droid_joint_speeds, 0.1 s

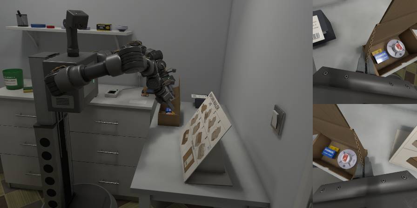R joints 113 12 -114 103 -50 -15 -32, 612 -17 128, 53 28 -80, 52 -85 5, 2. L joints 109 49 -109 106 -48 -5 -71, 625 259 128, 50 -33 -80, -61 -79 -6, 2. Torso joints 723. Base. Camera 573 -1349 628, -4 94 -34, 100 5 4

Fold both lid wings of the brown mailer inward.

[0.00, -0.32, 0.03, 0.05, -0.45, -0.31, 1.04, 1.00, -0.02, -0.13, 0.03, 0.38, -0.22, -0.74, 0.99, 1.00, 0.000, 0.000, 0.000, 0.00]
